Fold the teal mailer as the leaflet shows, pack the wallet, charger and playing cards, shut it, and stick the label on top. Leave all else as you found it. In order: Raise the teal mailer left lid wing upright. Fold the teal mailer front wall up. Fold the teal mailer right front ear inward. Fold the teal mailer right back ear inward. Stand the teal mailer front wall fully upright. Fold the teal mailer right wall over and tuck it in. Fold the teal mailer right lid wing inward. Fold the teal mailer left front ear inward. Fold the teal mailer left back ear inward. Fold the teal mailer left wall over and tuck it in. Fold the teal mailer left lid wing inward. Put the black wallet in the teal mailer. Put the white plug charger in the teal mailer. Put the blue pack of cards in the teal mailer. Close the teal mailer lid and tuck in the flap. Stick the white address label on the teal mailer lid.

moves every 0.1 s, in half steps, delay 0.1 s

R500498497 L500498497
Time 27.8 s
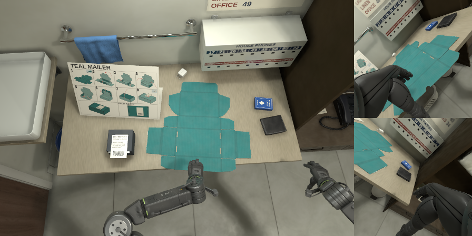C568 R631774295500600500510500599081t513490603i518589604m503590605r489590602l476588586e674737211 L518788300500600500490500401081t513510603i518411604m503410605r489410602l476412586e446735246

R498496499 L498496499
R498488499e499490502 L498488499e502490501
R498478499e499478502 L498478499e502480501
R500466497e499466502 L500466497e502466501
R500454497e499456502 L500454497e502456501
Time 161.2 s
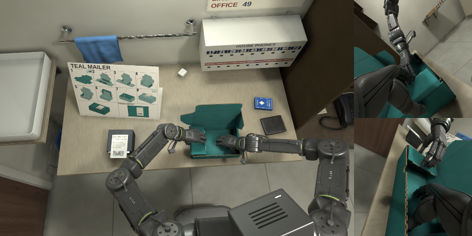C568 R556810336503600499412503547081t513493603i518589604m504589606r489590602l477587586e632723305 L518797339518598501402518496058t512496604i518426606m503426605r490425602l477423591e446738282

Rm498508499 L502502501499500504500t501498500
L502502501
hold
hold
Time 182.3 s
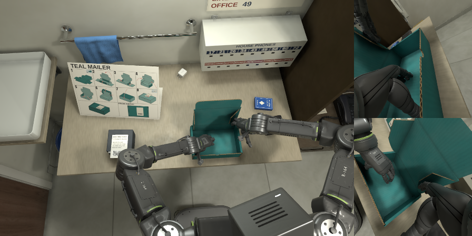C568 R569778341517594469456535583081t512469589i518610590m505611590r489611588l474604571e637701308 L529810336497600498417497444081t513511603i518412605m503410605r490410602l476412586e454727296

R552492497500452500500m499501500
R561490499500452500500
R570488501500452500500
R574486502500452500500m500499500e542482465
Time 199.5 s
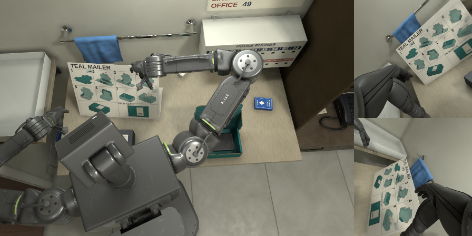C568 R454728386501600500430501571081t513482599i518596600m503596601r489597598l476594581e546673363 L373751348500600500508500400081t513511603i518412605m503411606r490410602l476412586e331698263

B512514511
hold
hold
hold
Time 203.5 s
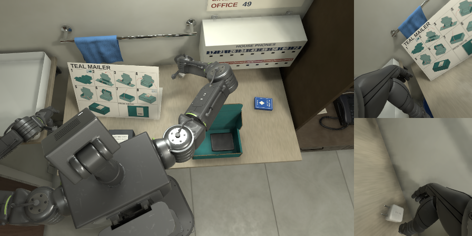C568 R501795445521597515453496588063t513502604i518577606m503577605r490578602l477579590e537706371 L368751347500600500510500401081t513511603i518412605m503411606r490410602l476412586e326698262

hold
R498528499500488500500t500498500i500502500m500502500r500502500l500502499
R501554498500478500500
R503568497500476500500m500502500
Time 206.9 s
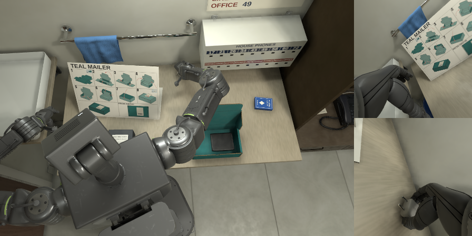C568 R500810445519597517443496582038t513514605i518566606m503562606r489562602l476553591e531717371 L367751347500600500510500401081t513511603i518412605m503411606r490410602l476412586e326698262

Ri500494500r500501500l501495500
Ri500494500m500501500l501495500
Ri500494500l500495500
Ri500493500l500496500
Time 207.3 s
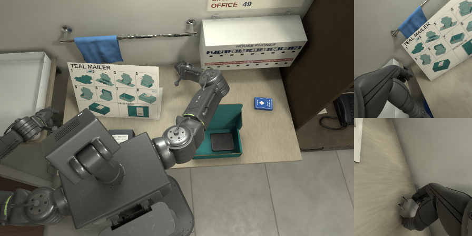C568 R500811445519597517443496582036t513513604i518559606m503563606r489563602l477547592e531717371 L367751347500600500510500401081t513511603i518412605m503411606r490410602l476412586e326698262

Rt500506499i500497499m500498499r500499500l500507500
Rt501514498i500495498m500496499r500498499l500511500
Rt501521496i500492497m500495499r500497499
Ri500490497m500496499
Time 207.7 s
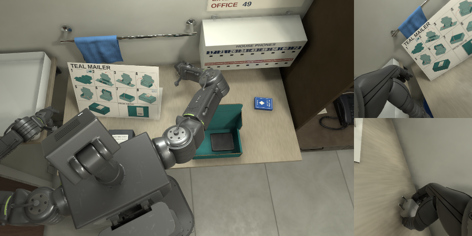C568 R500811445519597517443496582032t513516604i518559605m503562605r489561602l477555592e531717371 L367751347500600500510500401081t513511603i518412605m503411606r490410602l476412586e326698262

Rt501518496i499488497m500494499l501500500
R500490497l500499500
R500478497
R499450492t501518496i500488497
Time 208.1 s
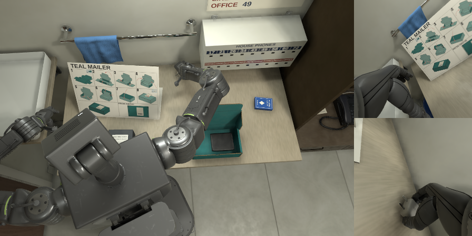C568 R500810445519597517443496582032t513516604i517559605m503561605r489561602l477556592e532716371 L367751347500600500510500401081t513511603i518412605m503411606r490410602l476412586e326698262

R496416483e537432497
R496390468
R497376453
R499374439
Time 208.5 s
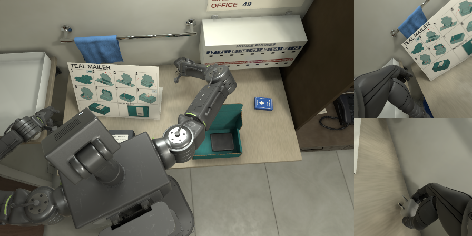C568 R500796443519597518443496582032t513516604i518559605m503561605r489561602l476555592e539706369 L367751347500600500510500401081t513511603i518412605m503411606r490410602l476412586e326698262

R498374431
R496376426496498502500
R493376424495496503500
R491378424493494505500
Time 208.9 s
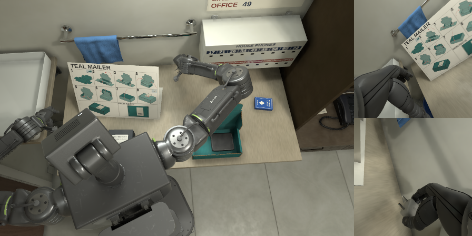C568 R500777432519597517443496582032t513516604i518559605m503561605r489561602l476555592e552697360 L368751347500600500510500401081t513511603i518412605m503411606r490410602l476412586e326698262

R486378423492492506500
R482380422491490508500
R476382420488488508500
R469384422487486510500
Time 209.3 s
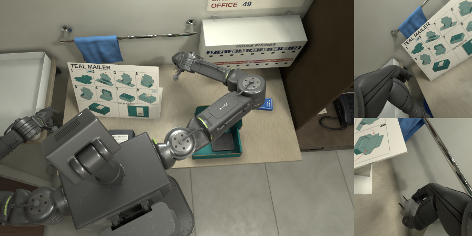C568 R497757419514598513439498580032t513516604i518559605m503561605r489561602l476555592e561696350 L368751347500600500510500401081t513511603i518412605m503411606r490410602l476412586e326698262

R462386421487486510500
R449392424487486513500
R434402426487486513500
R417412431488486511500
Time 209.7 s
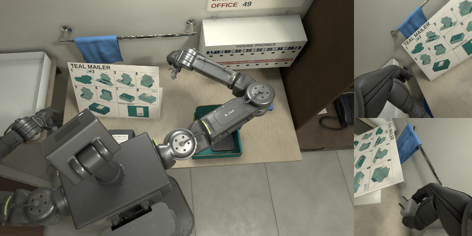C568 R490743410508599509435498576032t513516604i518559605m503561605r489561602l476555592e564696345 L368751347500600500510500401081t513511603i518412605m503411606r490410602l476412586e326698262

R405422433487486510500
R395430438487488510500
R388438440487488510500
R403450450491490508500
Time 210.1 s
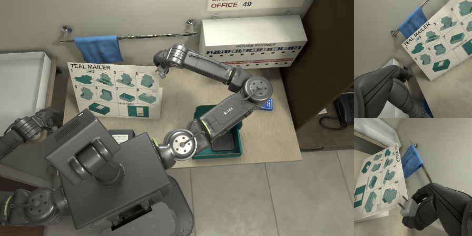C568 R475732400502600502430500571032t513516604i518559605m503561605r489561602l476555592e559692352 L367751347500600500510500401081t513511603i518412605m503411606r490410602l476412586e326698262

R435468466
hold
hold
hold
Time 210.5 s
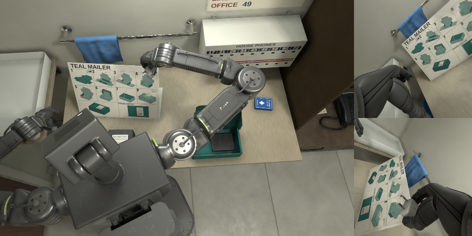C568 R467728396501600500428500569032t513516604i518559605m503561605r489561602l476555592e555689356 L367751347500600500510500401081t513511603i518412605m503411606r490410602l476412586e326698262

hold
hold
B499498499
B495493495
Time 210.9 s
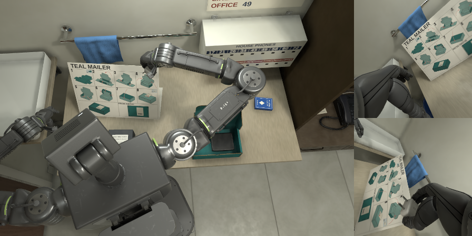C568 R467728396500600500428500569032t513516604i518559605m503561605r489561602l476555592e555689356 L368751347500600500510500400081t513511603i518412605m503411606r490410602l476412586e326698262

B488486490
B481477485
B475469480
Rt500518496m500494498 B469463475
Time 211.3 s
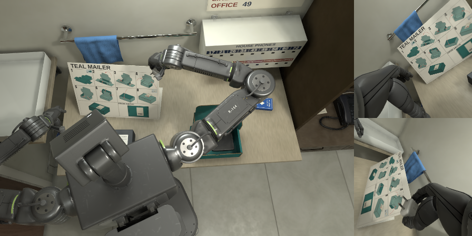C568 R481728393501600500430500572032t513516604i518559605m503561605r489561602l476555592e570689349 L381751348501600500506500400081t513511603i518412605m503411606r490410602l476412586e337698265

B464458470
B460453467
R500498497 B457449465
B454446463
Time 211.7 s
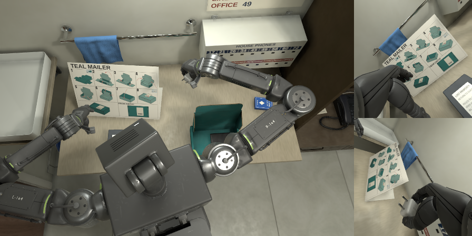C568 R517728384500600500437500578032t513516604i518559605m503561605r489561602l476555592e600689333 L412751349500600500497500400081t513511603i518412605m503411606r490410602l476412586e361698269

B452445462
B452444461
B453445462
B454447463
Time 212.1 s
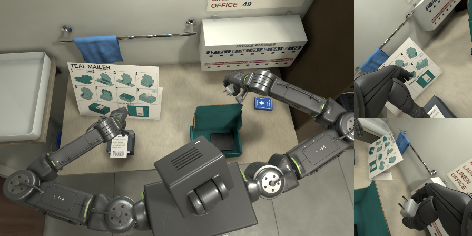C568 R564728367500600500447500585032t513516604i518559605m503561605r489561602l476555592e635689309 L456751344500600500485500401081t513511603i518412605m503411606r490410602l476412586e390698272

B457450465
B461454468
B466459472
B470465476
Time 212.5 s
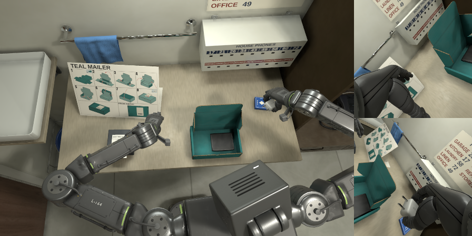C568 R595728351500600500455500589032t513516604i518559605m503561605r489561602l476555592e662689286 L486751338500600500476500403081t513511603i518412605m503411606r490410602l476412586e415698272

B476472481
B483479486
B490487491
hold
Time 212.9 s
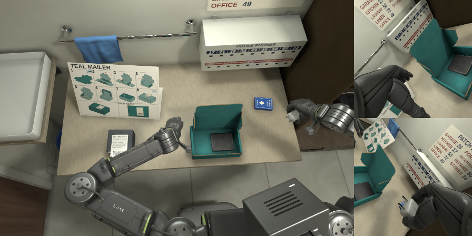C568 R608728343500600500458500591032t513516604i518559605m503561605r489561602l476555592e675689275 L498751334500600500473500404081t513511603i518412605m503411606r490410602l476412586e427698271

hold
hold
hold
hold
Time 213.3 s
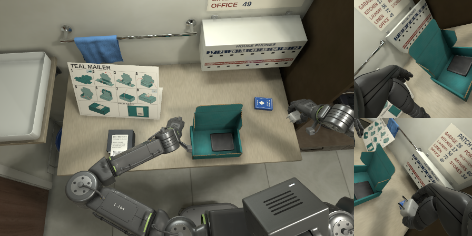C568 R607728344500600500458500591032t513516604i518559605m503561605r489561602l476555592e675689274 L497751335500600500473500404081t513511603i518412605m503411606r490410602l476412586e427698271

R498502493
R465520495503500497500
R426542495502502494500
R392558495505502491500
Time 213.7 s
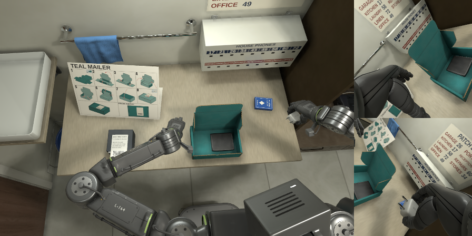C568 R604730343502600501458500591032t513516604i518559605m503561605r489561602l476555592e674688277 L498751335500600500473500404081t513511603i518412605m503411606r490410602l476412586e427698271

R377566494505502491500
R374568491506502492500e423494620
R376570490506502492500e407500623
R376572490506502492500e392508623
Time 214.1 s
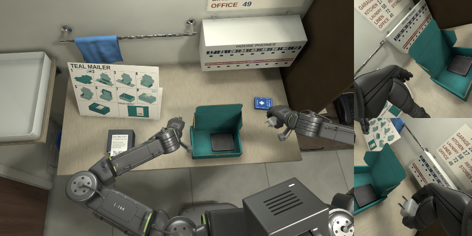C568 R583742343507600503460500592032t513516604i518559605m503561605r489561602l476555592e663687295 L497751335500600500473500404081t513511603i518412605m503411606r490410602l476412586e427698271

R376574490506502492500e384520617
R377578491506502492500e369516609
R380580491506504492500e357506599
R383584490506502492500e343496588
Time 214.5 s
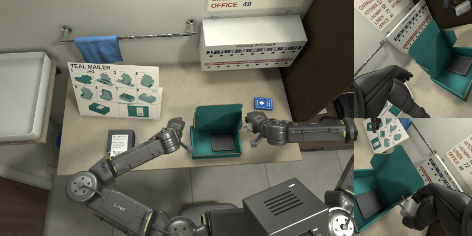C568 R564754342512599506461499592032t513516604i518559605m503561605r489561602l476555592e644689313 L497751335500600500473500404081t513511603i518412605m503411606r490410602l476412586e427698271

R386586490508502491500e330496574
R390588491508502491500e333514559
R390588491508502491500e335524544
R393590491506502492500e342536529
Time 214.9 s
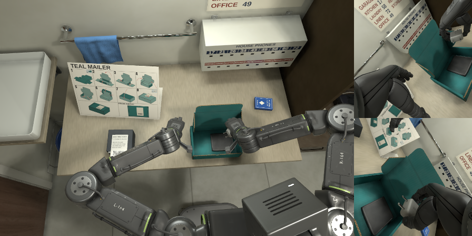C568 R549766341517598509462498593032t513516604i518559605m503561605r489561602l476555592e619690323 L497751335500600500473500404081t513511603i518412605m503411606r490410602l476412586e427699271

R393592491506502492500e345550516 Le502500501
R394592492506502492500e352566502
R399588493506504492500e371572491
R424564494t499518496m501494498
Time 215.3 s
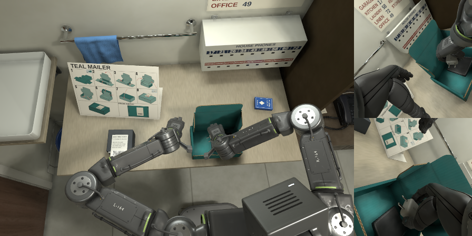C568 R531782340522597512464497593032t513516604i518559605m503561605r489561602l476555592e596698325 L497751335500600500473500404081t513511603i518412605m503411606r490410602l476412586e427699271

hold
hold
hold
hold
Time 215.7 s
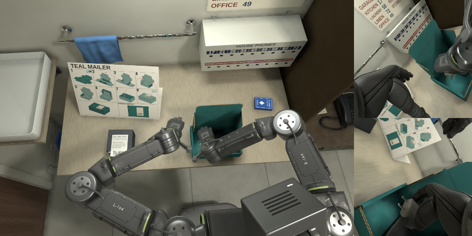C568 R527785340523597512464497593032t512516604i518558605m504561605r489561602l476555592e590703324 L497751335500600500473500404081t513511603i518412605m503411606r490410602l476412586e427699271

hold
hold
hold
hold
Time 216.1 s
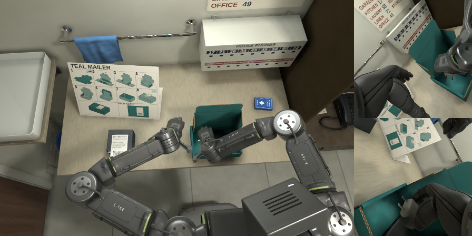C568 R527785340523597512464497593032t512516604i518558605m504561605r489561602l476555592e590703324 L497751335500600500473500404081t513511603i518412605m503411606r490410602l476412586e427699271

R506500500
hold
Rt501519496i499489498
hold
R501498498
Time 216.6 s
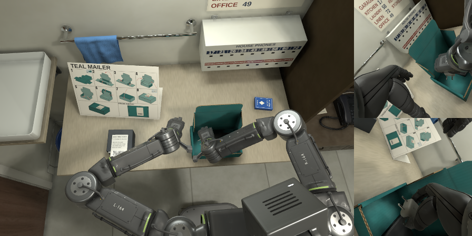C568 R527785340523597512464497593032t512516604i517559606m504561605r489561602l476555592e590703324 L497751335500600500473500404081t513511603i518412605m503411606r490410602l476412586e427699271

hold
hold
R500528500
R500558500
R500586500e494580485
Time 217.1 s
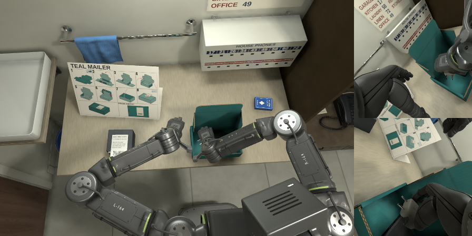C568 R527787340523597512464497593032t512516604i517559606m504561605r489561602l476555592e589705323 L497751335500600500473500404081t513511603i518412605m503411606r490410602l476412586e427699271

R500594500e500596479
R501590498e505598475
R504580498e502582476
R504568498e498564477
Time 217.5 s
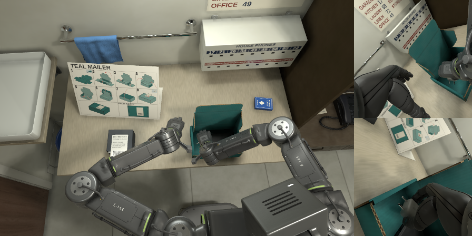C568 R527802341523597512464497593032t512516604i517559606m504561605r489561602l476555592e589719320 L497751335500600500473500404081t513511603i518412605m503411606r490410602l476412586e427699271

R503554497e498552480
R503536497t502519496i500489497r501499500e500538484
hold
hold
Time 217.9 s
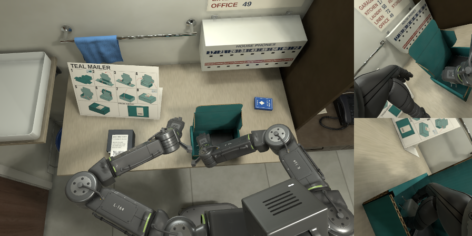C568 R527809341523597512464497593032t513516604i517559606m504561605r490561602l476555592e589725318 L497751335500600500473500404081t513511603i518412605m503411606r490410602l476412586e427699271

hold
hold
Rt501514497i499492498m500495498r500499500
Rt500505499i500497499m500498499
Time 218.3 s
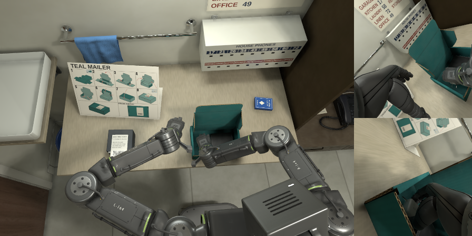C568 R527810341523597512464497593032t513515604i517559606m504561605r490561602l476555592e589726317 L497751335500600500473500404081t513511603i518412605m503411606r490410602l476412586e427699271

Rt500499500i500501500m500501500r500501500l500501500
Rt500499500i500501500m500502500r500502500l500502500
Rt500499500i500502500m500502500r500503500l500503500
Rt500498500i500502500m500502500r500503500l500503500
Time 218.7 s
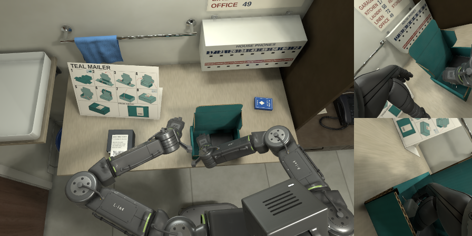C568 R527810341523597512464497593036t513513604i517561606m504563605r490563602l476557592e589726317 L497751335500600500473500404081t513511603i518412605m503411606r490410602l476412586e427699271

Rt500495500i500507500m500505500r500506500l500507500
Rt500493500i500510500m500508501r500507500l500515500
Rt500496500
hold
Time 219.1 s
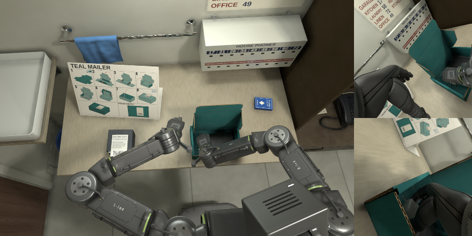C568 R527810341523597512464497593051t513507604i517571606m504571606r490570602l476573592e589726317 L497751335500600500473500404081t513511603i518412605m503411606r490410602l476412586e427699271

R501498498
R501488498
R501470498
R501432498
R503396500e519438527
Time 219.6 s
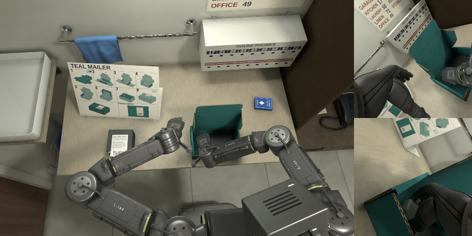C568 R527807341523597512464497593051t513507604i517571606m504571606r490571602l476573592e590724318 L497751335500600500473500404081t513511603i518412605m503411606r490410602l476412586e427699271

R510370501e531420531
R523360504500502500500e535400532
R550366508499506502500e551386530
R575376516499508504500e569376524
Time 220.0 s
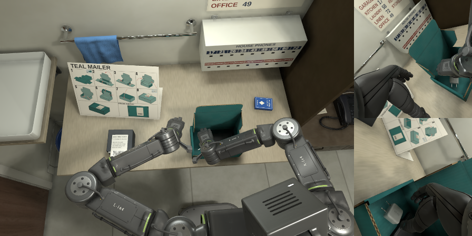C568 R529786341522597512465496594051t513507604i517571606m504571606r490571602l476573592e596710323 L497751335500600500473500404081t513511603i518412605m503411606r490410602l476412586e427699271

R595386520498512506500e581372516
R606392523498512506500e587366502
R611396523498514506500e594376490
R613398524498514506500e609396479
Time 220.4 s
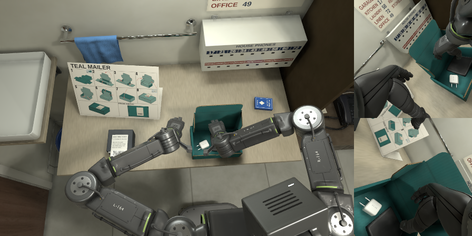C568 R542772345520597511470496595051t513507604i517571606m504571606r490571602l476573592e609691325 L497751335500600500473500404081t513511603i518412605m503411606r490410602l476412586e427699271

R614398525498514506500e619412467
R614398525498514506500e625426456
R618404531498514509500e626440446
R620416538498516509500e624454439
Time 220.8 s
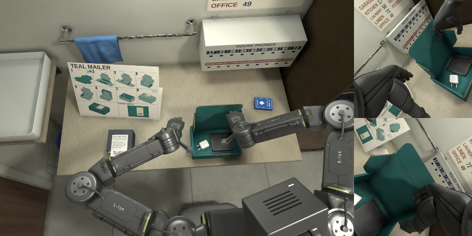C568 R561755349516598508478495597051t513507604i517571606m504571606r490571602l476573592e627678319 L497751335500600500473500404081t513511603i518412605m503411606r490410602l476412586e427699271

R619442548498516509500e614486442
R616472558498518509500
R607512572498518509500
R597546581498516509500
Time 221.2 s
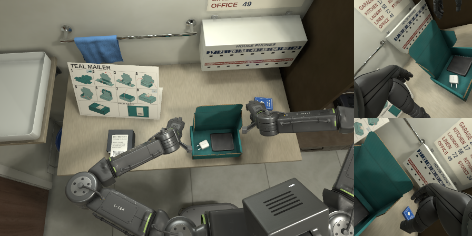C568 R576748356512599506485496599051t513507604i517571606m504571606r490571602l476573592e644677311 L497751335500600500473500404081t513511603i518412605m503411606r490410602l476412586e427699271

R584576586498516509500
R573592587499514507500
R566602587499514507500e493560515
R561606585500514506500e479558522
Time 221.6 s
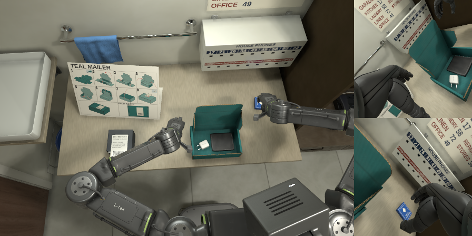C568 R589759370508600503494497600051t513507604i517571606m504571606r490571602l476573592e647686310 L497751335500600500473500404081t513511603i518412605m503411606r490410602l476412586e427699271

R561608585502514507500e472560524
R560608584502514507500 Le502494504
R559608586501512508500
R559606586501512508500
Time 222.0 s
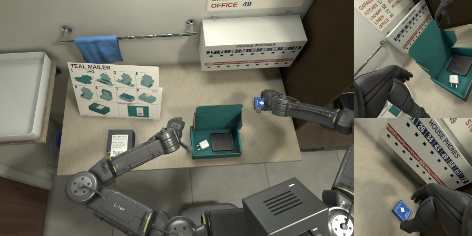C568 R598775383505600502501498600051t513507604i517571606m504571606r490571602l476573592e643695314 L497751335500600500473500404081t513511603i518412605m503411606r490410602l476412586e427698271

R559606586501512508500e447598523
R557602582502512507500
R542576559502510504500
hold
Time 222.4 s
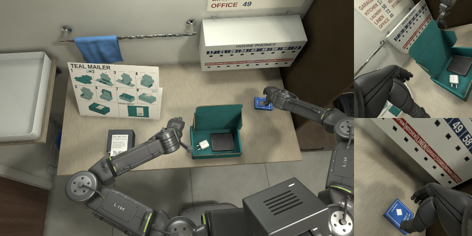C568 R607791396501600501507499600051t513507604i517571606m504571606r490571602l476573592e635708317 L497751335500600500473500404081t513511603i518412605m503411606r490410602l476412586e427698271

R508518512
hold
hold
hold
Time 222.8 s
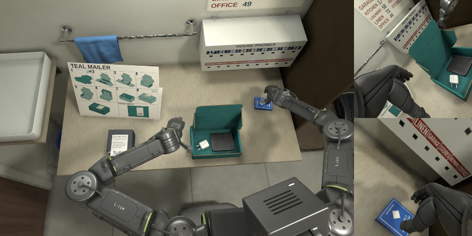C568 R609795399500600502509498600051t513507604i517571606m504571606r490571602l476573592e633710317 L497751335500600500473500404081t513511603i518412605m503411606r490410602l476412586e427698271

R498512499t500498500i500502500m500503500r500504500l501503500
R498524496500502500500t500492500i500508500m500508500r500509500l500507498
R498534496t500487500i500513500m500513500r500514500l500510496
R497538495t500486499m500514499r500514500
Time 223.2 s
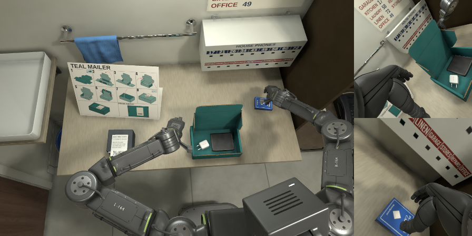C568 R608798399500600502510498599067t513500605i517580606m504579606r490580602l477579590e632713317 L497751335500600500473500404081t513511603i518412605m503411606r490410602l476412586e427698271

R498538496500502500500i500508498l500506497
R497540495l500506497
R498540496m500501500
R500540494
